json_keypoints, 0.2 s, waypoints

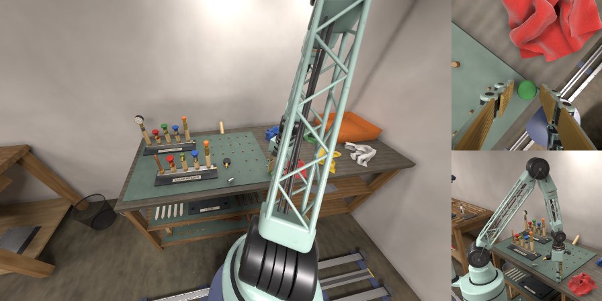R 254 -495 51, 0 0 -100, -100 10 0, 59. Base. Head -45 41. Camera 39 150 766, 53 -53 -66, -71 -70 0
{"arm": {"points": [253.6, -494.6, 170.9, 292.9, -498.6, 51.0, 214.5, -491.1, 50.9]}, "base": [0.0, 0.0, 0.000], "head": [-0.792, 0.723]}

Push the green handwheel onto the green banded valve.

{"arm": {"points": [253.4, -494.3, 164.9, 292.9, -498.6, 45.0, 214.5, -491.1, 44.8]}}
